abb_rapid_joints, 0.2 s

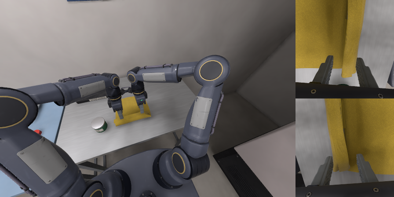R joints 1 34 34 97 -27 81 -45, 391 -85 62, -25 0 -97, 97 1 -25, 43. L joints -21 34 10 94 -15 76 -49, 390 41 61, -25 0 -97, -97 -1 25, 41. Torso joints 430. Base. Camera 47 -23 579, 61 -19 -77, -29 -96 0
T_ROB_R: MoveAbsJ [1.4,33.8,34.2,96.6,-27.3,80.7,-45.4], vmax, fine, tool0;
T_ROB_R: g_MoveTo 42.6;
T_ROB_L: MoveAbsJ [-20.6,33.6,10.5,94.2,-15.5,75.9,-49.4], vmax, fine, tool0;
T_ROB_L: g_MoveTo 41.3;
Set_torso [429.6];
Set_base [0.0,0.0,0.0];

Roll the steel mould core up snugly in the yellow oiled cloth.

T_ROB_R: MoveAbsJ [0.9,27.8,35.0,103.6,-29.8,73.3,-42.3], vmax, fine, tool0;
T_ROB_R: g_MoveTo 49.0;
T_ROB_L: MoveAbsJ [-23.6,28.2,10.2,101.1,-19.3,68.8,-45.0], vmax, fine, tool0;
T_ROB_L: g_MoveTo 50.5;
Set_base [-0.2,0.2,0.0];
